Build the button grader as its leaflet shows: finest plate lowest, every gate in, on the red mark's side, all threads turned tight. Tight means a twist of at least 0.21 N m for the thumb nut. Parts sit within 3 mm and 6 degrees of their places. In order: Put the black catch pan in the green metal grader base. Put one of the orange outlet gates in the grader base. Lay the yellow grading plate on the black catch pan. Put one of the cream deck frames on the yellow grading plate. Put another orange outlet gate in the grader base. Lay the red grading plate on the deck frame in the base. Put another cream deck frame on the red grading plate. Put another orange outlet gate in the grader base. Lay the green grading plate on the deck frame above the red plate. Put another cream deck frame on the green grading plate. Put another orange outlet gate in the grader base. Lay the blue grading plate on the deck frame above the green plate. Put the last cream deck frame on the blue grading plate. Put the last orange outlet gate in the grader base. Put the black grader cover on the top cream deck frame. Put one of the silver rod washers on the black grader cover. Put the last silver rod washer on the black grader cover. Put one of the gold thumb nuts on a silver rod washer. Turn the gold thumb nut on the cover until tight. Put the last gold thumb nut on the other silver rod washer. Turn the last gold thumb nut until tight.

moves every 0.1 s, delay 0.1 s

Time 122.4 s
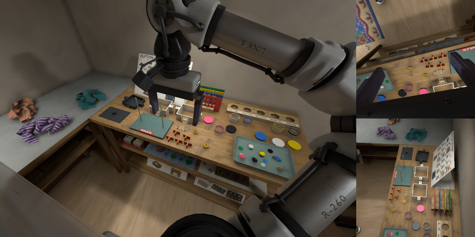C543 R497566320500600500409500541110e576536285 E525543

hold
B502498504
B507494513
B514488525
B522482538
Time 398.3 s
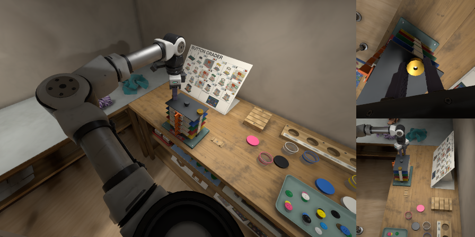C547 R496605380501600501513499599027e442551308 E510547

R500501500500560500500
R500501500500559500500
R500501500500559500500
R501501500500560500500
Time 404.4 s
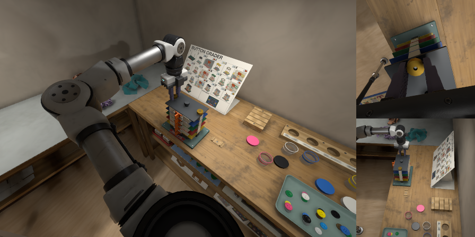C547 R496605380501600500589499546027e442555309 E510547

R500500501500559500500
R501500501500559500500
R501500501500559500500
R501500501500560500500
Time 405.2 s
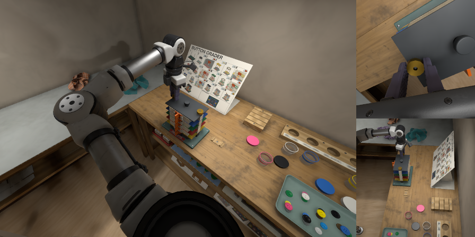C547 R496605380500600500534500406027e441563311 E510547

R502501500499560499500
R502501500499560500500
R502501500500560500500
R502501500499559500500
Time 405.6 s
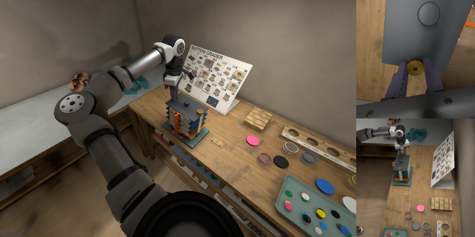C547 R496606380500600501451501413027e441564311 E510547

R502501499499559500500e501496500
R502501499499559499500e500492498
R501501499499560499500
R501501499500556500510
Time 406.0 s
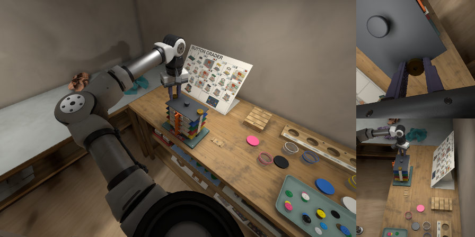C547 R496606381501600500402501480027e441563311 E510547

R501501499500536500500
hold
hold
R500500500500496500500
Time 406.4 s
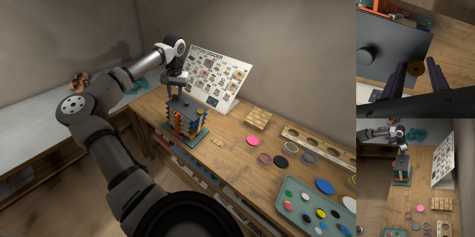C547 R496606380501600501403501522037e441564311 E510547

R500500500500476500500
R500500500500454500500
R500500500500443500500
R500499500500441500500
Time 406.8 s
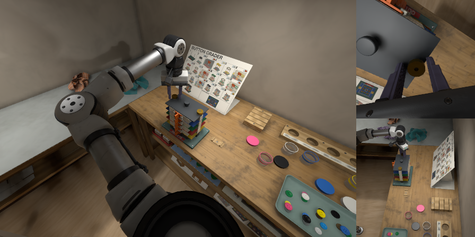C547 R496606380501600500402501479037e441562310 E510547

R500499500500441500500
R500500500500441500500
R500500500500441500500
R500500500500441500500
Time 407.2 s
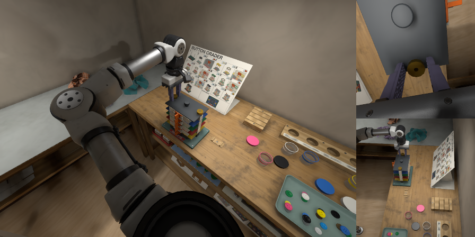C547 R496606380500600500452500413037e442558310 E510547

R500500500501441500500
R500500500501441500500
R500500500500441500500
R500500500500441500500
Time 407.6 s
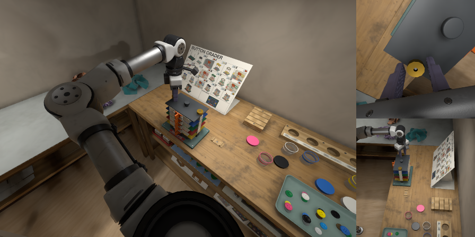C547 R496606380501600500534500406037e442553308 E510547

R500500500500441500500
R500500500501441500500
R500500500501440500500e500496498
R500499500500441500500
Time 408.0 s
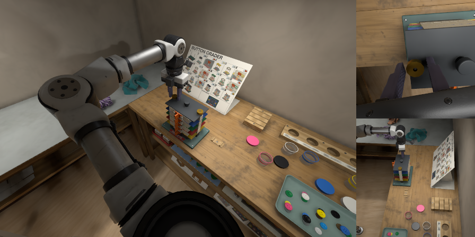C547 R496606380501600500589500454037e443550308 E510547

R500500500500441499500e500500500
R500500500500441500500e499503500
R500500500500441500500
R500500500500441500500e500500500
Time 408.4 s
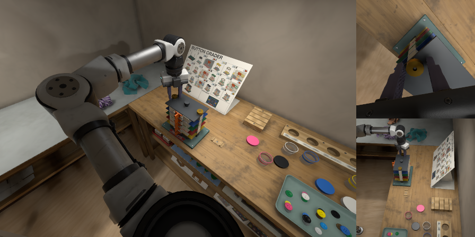C547 R497606380501600500588499547037e443549307 E510547

R500500500500441500500e500501501
R500500500500444500500
R500500500500464501500
R500500500500486500500
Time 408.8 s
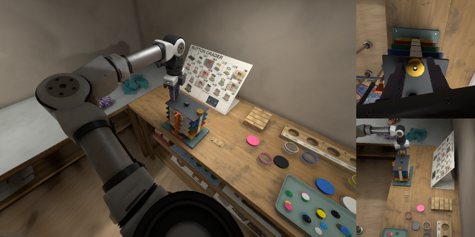C547 R497606380501600500527499596037e444547307 E510547

hold
hold
R500500500500501500480
hold
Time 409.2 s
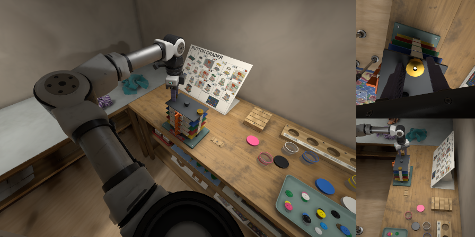C547 R496606380501600500522499598037e443547307 E510547

hold
hold
hold
hold
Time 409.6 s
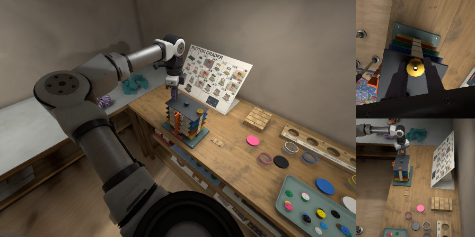C547 R496606380501600500523500597027e443548307 E510547

R500500500500504500500e499504501
R500500500500523500500e497510502
R500500500500545500500
R500500500500557500500
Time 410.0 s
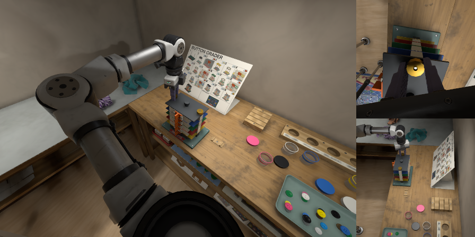C547 R496606380501600500552499585027e443551308 E510547

R500500500500559500500
R500500500500559500500
R501500500500559500500
R501500501500559500500
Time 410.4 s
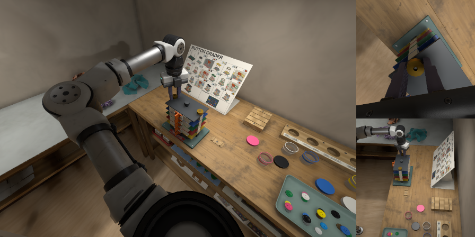C547 R496606380501600500599499517027e442556309 E510547

R501500501500560500500
R501500501500560500500
R501500500500559500500
R501500500500559499500
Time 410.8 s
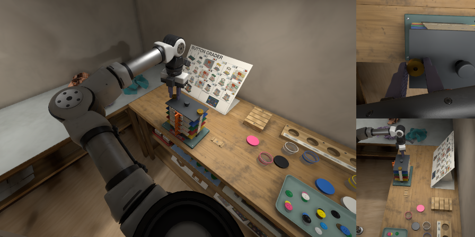C547 R496606380500600500577500436027e441559310 E510547

R501500500500560499500
R501500500500560499500
R502500500500559500500
R502500500500559500500
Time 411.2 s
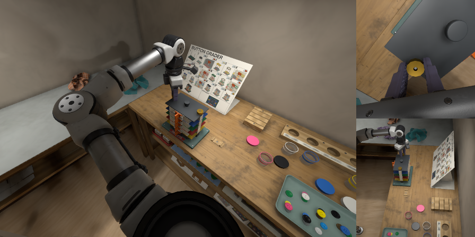C547 R496606380501600500513500401027e441562310 E510547

R502500500500559500500e501496500
R501500500499560500500
R501500500499560500500
R501500500499559500500
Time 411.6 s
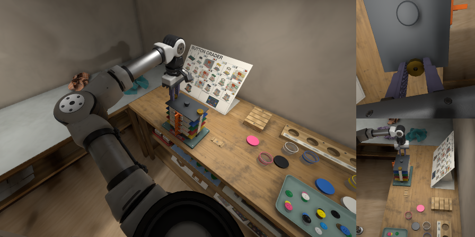C547 R496606380501600500426501433027e441563311 E510547

R501501500500559500500
R501500499500559500500e500492498
R501500499500556500510
R501501499499536500500
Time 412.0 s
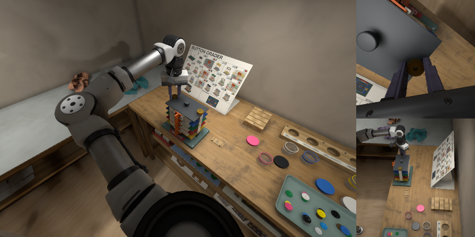C547 R496606380501600501401501510027e441563310 E510547

R501500499499514500500
hold
R500500500
hold
R500500500500496500500
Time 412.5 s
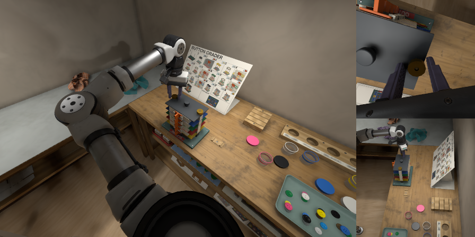C547 R496606380501600500403501523037e441563311 E510547

R500500500500476500500
R500500500500454500500
R500500500500443500500
R500500500500441500500
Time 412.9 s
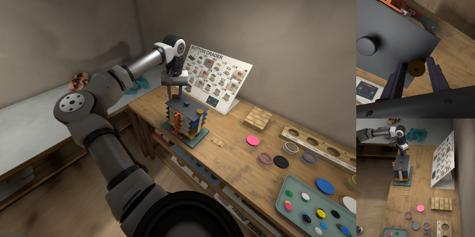C547 R496606380501600500402501479037e441561310 E510547

R500500500500441500500
R500500500500441500500
R500500500500441500500e501486496
R500500500500441500500
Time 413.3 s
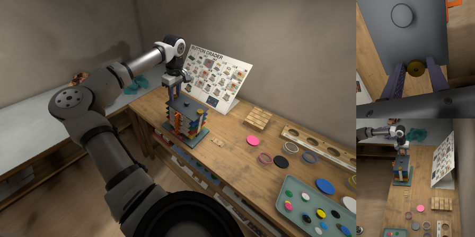C547 R497606380501600500451501413037e442556309 E510547

R499499500500441500500
R500500500500441500500
R500500500500440500500
R500500500500441500500
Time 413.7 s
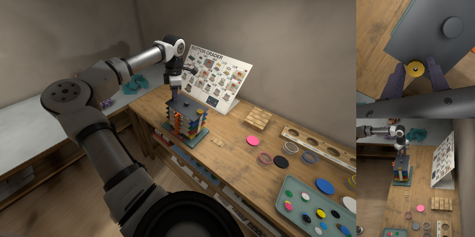C547 R497606380501600500534500406037e443551308 E510547

R500500500500441500500e501496499
R500500500500441501500e500501500
R500500500500441501500
R500499500500441500500e499501500
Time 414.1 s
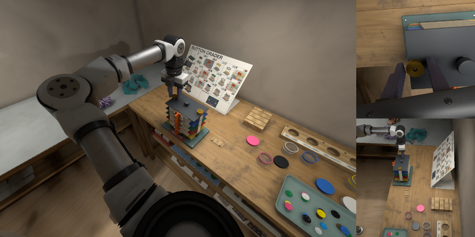C547 R496606380501600500589499455037e443550308 E510547

R500499500501441500500
R500501500500441500500e500497498
R500500500500441500500e500503501
R500500500500440500500
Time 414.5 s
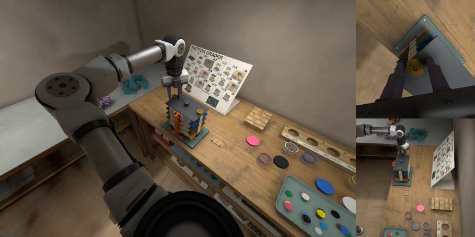C547 R496606380501600500588499547037e443549307 E510547

R499500500500440500500e501497500
R500500500500445501500e499503501
R500500500500465500500
R500501500500486500500
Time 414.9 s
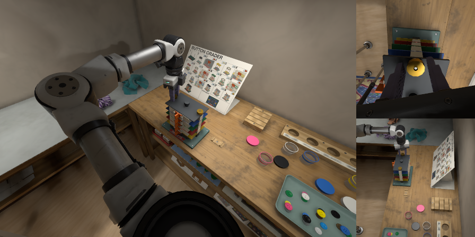C547 R496606380501600500527500596037e443550308 E510547

R500500500
hold
R500500500500501500480
R500500500
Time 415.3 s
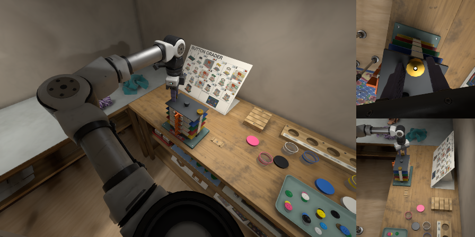C547 R496606380501600500522500598037e443550307 E510547

hold
hold
R500500500500504500500
R500500500500523500500
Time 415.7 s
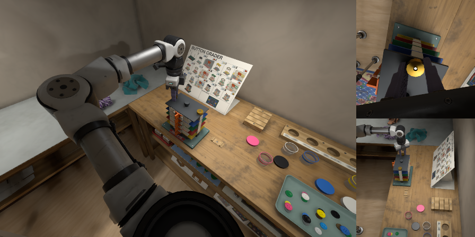C547 R496606380501600500523500597027e443550307 E510547

R500500500500545500500
R500500500500557500500
R500500500500559500500
R500500500500559500500e498515504
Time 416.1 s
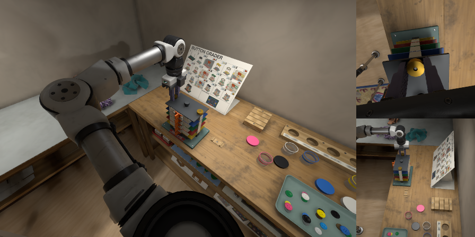C547 R496606380501600500577499564027e442554308 E510547

R501500500500559500500
R501500500500560500500
R501500500500560500500
R501500500500559500500
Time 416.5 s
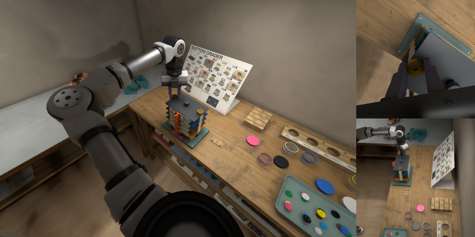C547 R496606380501600501599499484027e441559309 E510547

R501500500500559500500
R501500500500560500500
R501500500500560500500
R501500500500559500500
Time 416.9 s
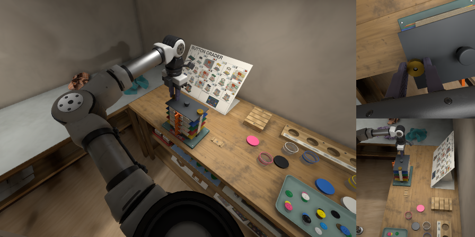C547 R496606380501600501553500415027e441563310 E510547

R501500500500559500500
R502500500500560500500e501496500
R502500500499560500500
R501500500499559500500
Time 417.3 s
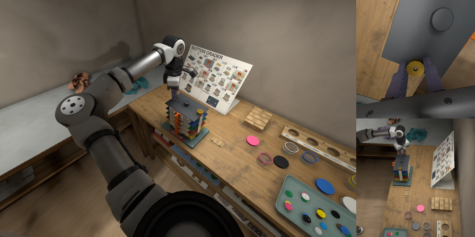C547 R496606380501600501470501405027e441563310 E510547

R501500500500559500500
R501500500500560500500
R501500500500560500500e501492499
R501500500500559500500
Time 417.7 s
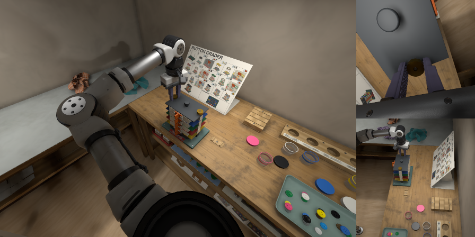C547 R496606380501600501408501460027e441564311 E510547

R501500499500555500510
R501500499500536500500
hold
hold
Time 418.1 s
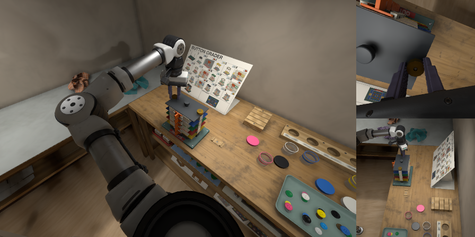C547 R496606380501600501402501520027e441564310 E510547

R501500500500500500500
hold
R499501500499496500500
R499500500500476500500
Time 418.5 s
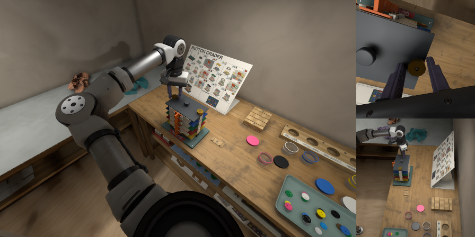C547 R497606380501600501402501522037e441564311 E510547

R500500500500454500500
R500500500500443500500
R500500500500441500500
R500500500500441500500
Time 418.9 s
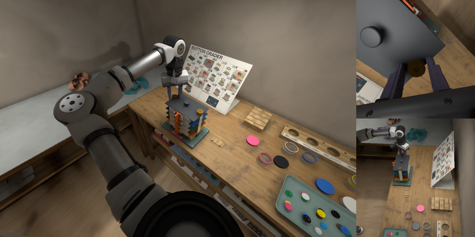C547 R496606380501600500409501459037e441561310 E510547

R500500500500441500500
R500499500500441500500
R500500500500441500500
R500500500500441500500
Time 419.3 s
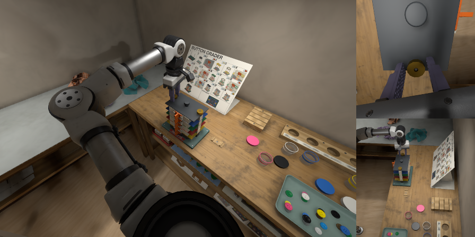C547 R496606380501600500471500404037e442557309 E510547

R500500500500441500500
R500500500500441500500
R500499500500441500500e503484496
R500500500501440500500
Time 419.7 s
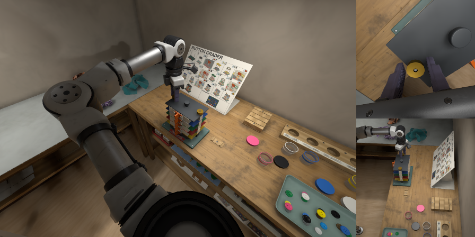C547 R497606380501600500553499415037e443552308 E510547

R500499500501440500500e502489497
R500500500500441500500e500500500
R499500500500441500500
R500500500500441500500e500502501
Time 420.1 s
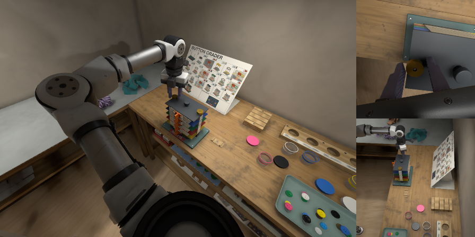C547 R497606380501600500597499475037e443549307 E510547

R500499500500441500500e499504501
R500501500500441500500
R500500500500441500500e500501500
R500499500500441500500
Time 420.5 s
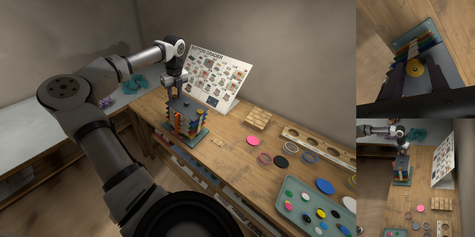C547 R496606380501600500576499565037e443549307 E510547

R500500500500445500500e501497500
R500500500500464500500
R500501500500486500500
hold
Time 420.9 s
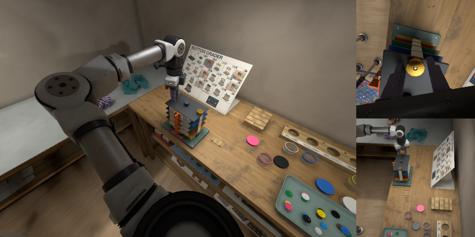C547 R497606380501600500524499597037e443548307 E510547

hold
R500500500500500500480
hold
hold
hold
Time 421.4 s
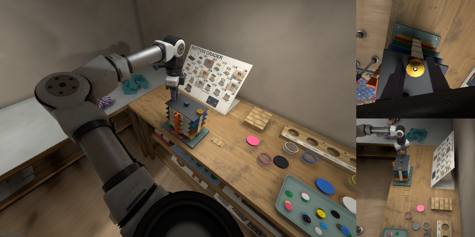C547 R496606380501600500522500598027e443548307 E510547

hold
hold
R500500500500504500500
R500500500500524500500
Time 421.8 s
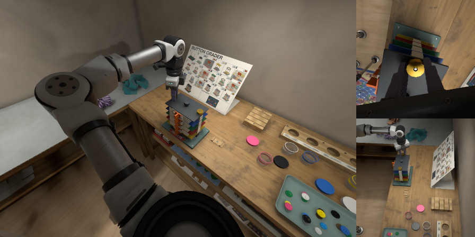C547 R496606380501600500524500597027e443548307 E510547

R500500500500546500500
R500500500500557500500
R501500500500559500500
R501500500500559500500
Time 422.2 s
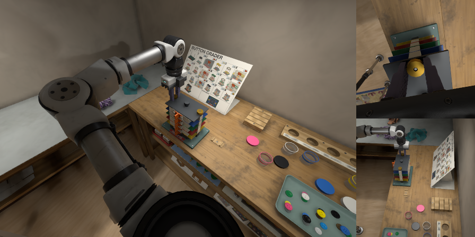C547 R496606380501600500576499564027e442552308 E510547

R501500500500559500500
R501500500500560500500
R501500500500560500500
R501500500500560500500
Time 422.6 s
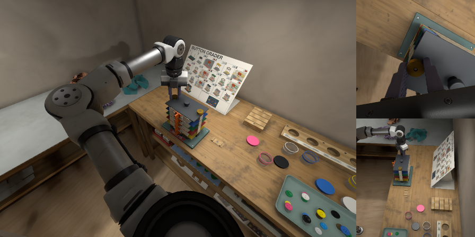C547 R496606380501600500597499474027e441557309 E510547

R501500500500559500500
R501500500500559500500
R501500500500560500500
R501500500500560500500
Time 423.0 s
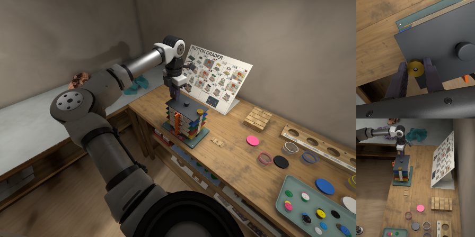C547 R496606380501600500544500410027e441561310 E510547

R501500500500559500500
R501500500500559500500
R501500500500557500500
R501500500500544500500e501493499
